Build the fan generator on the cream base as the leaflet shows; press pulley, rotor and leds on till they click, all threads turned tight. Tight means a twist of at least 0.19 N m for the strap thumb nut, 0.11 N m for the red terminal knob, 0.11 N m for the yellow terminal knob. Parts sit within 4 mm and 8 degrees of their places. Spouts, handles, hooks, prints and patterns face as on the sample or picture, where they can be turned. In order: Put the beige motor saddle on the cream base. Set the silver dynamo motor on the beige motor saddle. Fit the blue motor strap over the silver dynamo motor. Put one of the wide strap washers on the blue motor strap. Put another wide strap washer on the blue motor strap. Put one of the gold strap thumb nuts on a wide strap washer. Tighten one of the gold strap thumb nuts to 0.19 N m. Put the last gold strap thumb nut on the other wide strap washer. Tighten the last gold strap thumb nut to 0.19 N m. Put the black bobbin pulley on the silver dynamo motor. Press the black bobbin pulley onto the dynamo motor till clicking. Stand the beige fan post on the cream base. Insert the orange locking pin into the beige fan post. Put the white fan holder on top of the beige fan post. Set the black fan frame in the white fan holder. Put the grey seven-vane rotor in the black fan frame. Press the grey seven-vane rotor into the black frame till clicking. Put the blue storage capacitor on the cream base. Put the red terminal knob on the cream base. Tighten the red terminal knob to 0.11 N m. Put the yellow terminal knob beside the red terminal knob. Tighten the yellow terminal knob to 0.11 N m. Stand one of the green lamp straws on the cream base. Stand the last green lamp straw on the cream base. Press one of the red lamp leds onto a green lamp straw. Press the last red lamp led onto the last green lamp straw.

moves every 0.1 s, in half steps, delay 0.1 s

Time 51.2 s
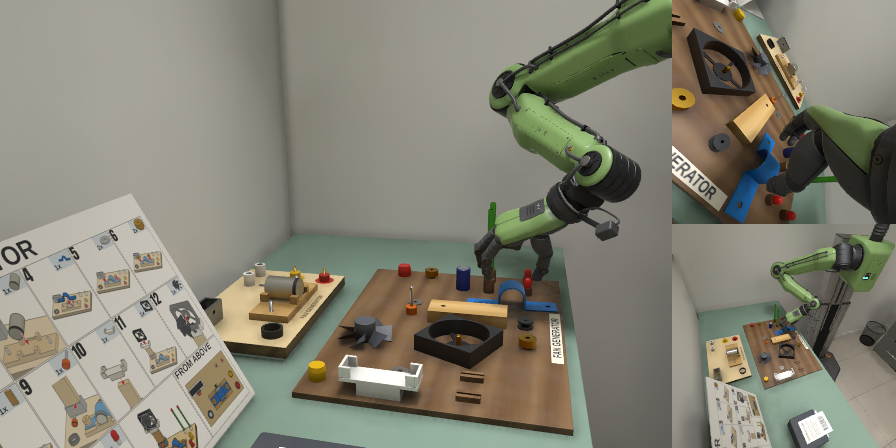C515 R567590484503590543402494520061t515509625i524585626m506585625r490540566e580523528

hold
R499512504
R499524508501502496500
R499532510499502496500
R499534508499502496500
R501532508499502496500
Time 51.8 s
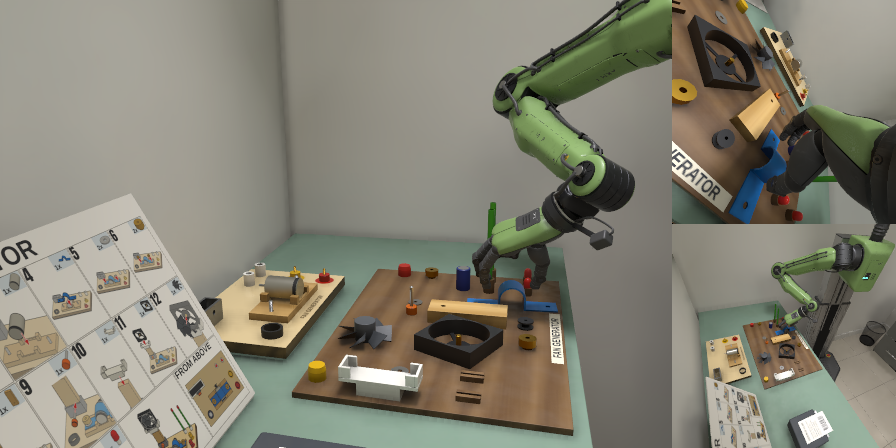C515 R567597486507590543402497522061t515509625i524585626m506585625r490540566e583525529

R501526504499502496500
R502520502
R500516502498500498500
R500510502
hold
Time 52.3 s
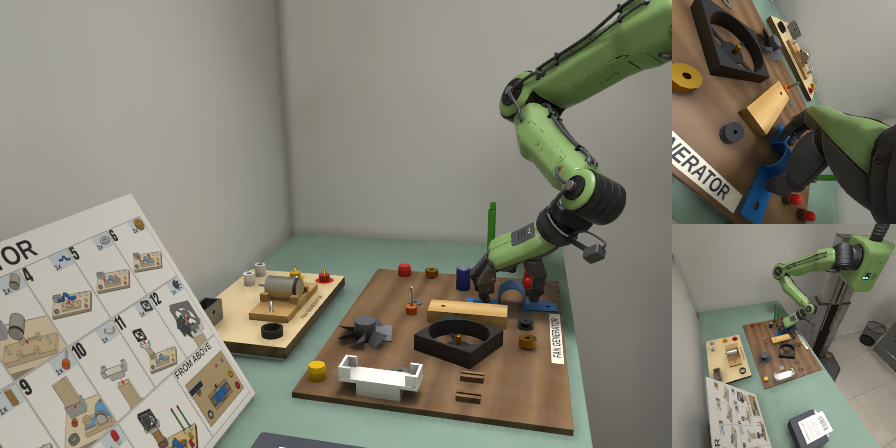C515 R567601487509591541402500522061t515509625i524585625m506585625r490540566e585526529

hold
Rt500504500i500496500m500496500
Ri500495500m500495500
Rt500504500m500495500
Rt500504500i500495500m500495500
Rt500499500i500495500m500495500
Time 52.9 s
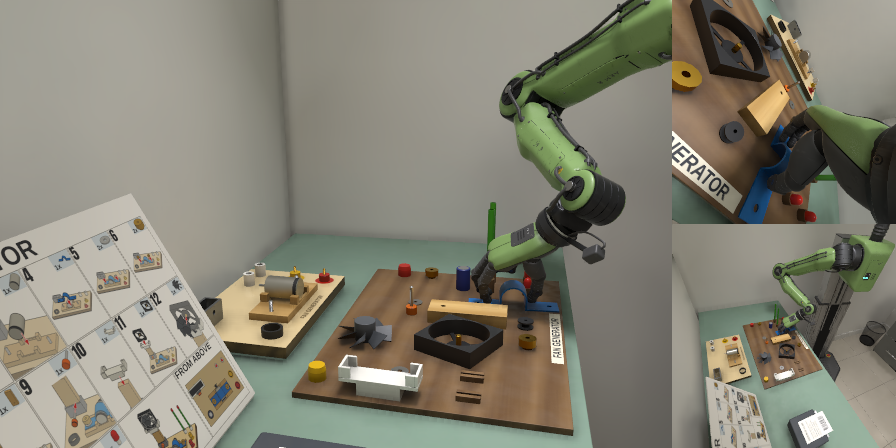C515 R567601487509591541402499522053t515512625i524581625m506580625r490540566e585526529

Ri500495500m500495500
Ri500495500m500495500
Ri500495500m500495500
Ri500495500m500495500
Ri500494500m500495500
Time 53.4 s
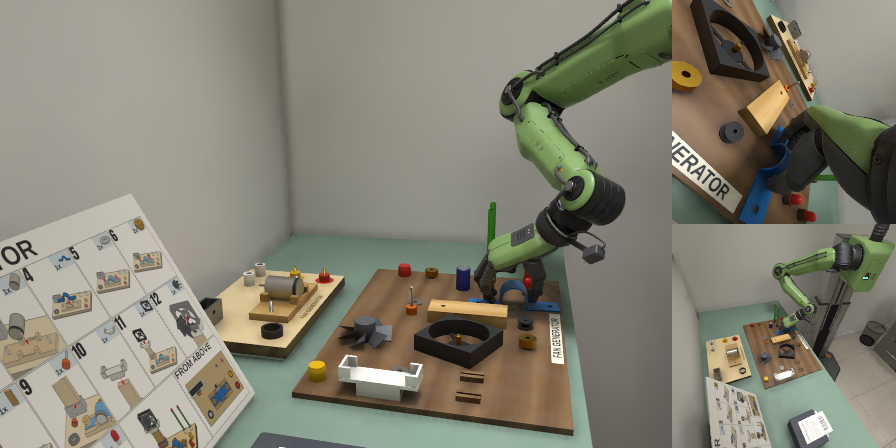C515 R567601487509591541402499522047t515511625i524573626m506571625r490540566e585526529

Ri500494500m500495500
Ri500494500m500495500
Ri500494500m500495500
Ri500494500m500500499
Ri500494500m500501500
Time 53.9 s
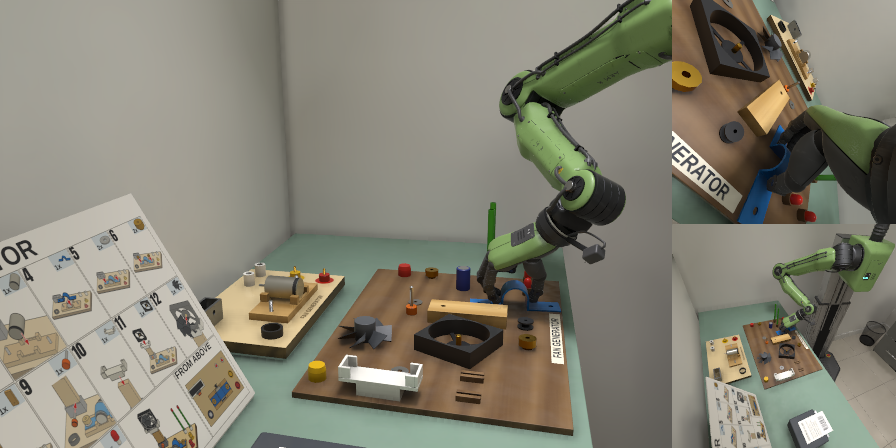C515 R567601487509591541402499522041t515509625i524566626m506566626r490540566e585526529

Rt500506499i500498499m500497499
Rt500514498i499496498m500493498r500500498
Rt501521497i499493497m500491497r500500497
Rt501520498
Rt500513499i499494498m500494498r500500497
